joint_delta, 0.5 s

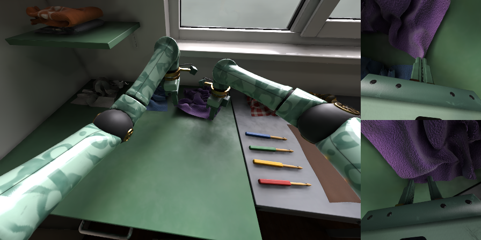R joints 95 15 -79 62 111 -111 20, 653 -111 778, 1 -2 -100, 88 -47 2, 31. L joints 83 -6 -25 53 88 -147 -2, 667 66 831, 0 -10 -100, -100 0 0, 2. Torso joints 170. Base. Head 5 48. Camera 226 7 1199, 67 6 -74, 9 -100 0

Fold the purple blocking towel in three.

R492497500493489509491500 L501500500497497503497498 B500500500
